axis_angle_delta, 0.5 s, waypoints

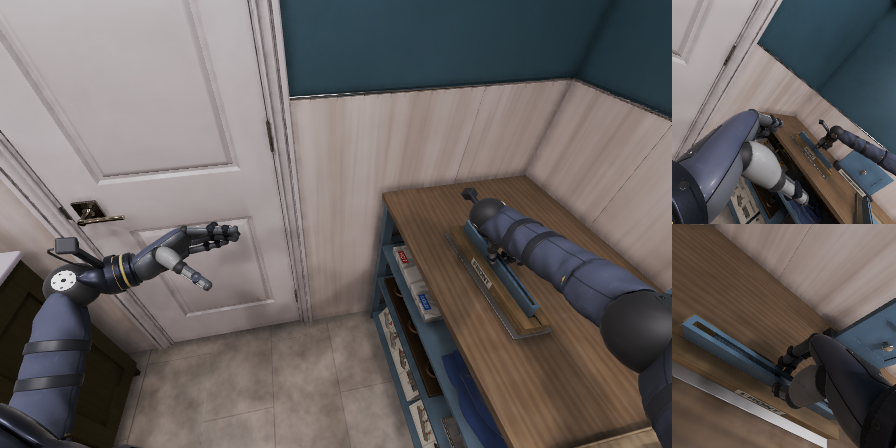R 722 -245 77, 5 -3 -100, 45 -89 5, 14, tips 15 31 124, 24 59 126, 6 60 125, -10 43 56, -22 42 51. L 410 323 258, 13 -97 -20, -99 -11 -12, 96, tips 15 12 123, 21 -106 124, 4 -106 125, -13 -107 122, -28 -104 102. Base. Head 16 43. Camera 130 22 667, 70 20 -68, 28 -96 0

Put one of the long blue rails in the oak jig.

right position: -0.4 -0.6 -0.6; rotation: 0.92 0.39 -0.01 3.3; gripper: 0.0; thumb: 0.3 2.1 -0.7; index: -0.2 -1.3 -0.5; middle: -0.1 -0.8 -0.3; ring: 0.0 0.0 0.0; little: 0.0 0.0 0.0
left position: 0.0 0.0 0.0
base: 0.0 0.0 0.0
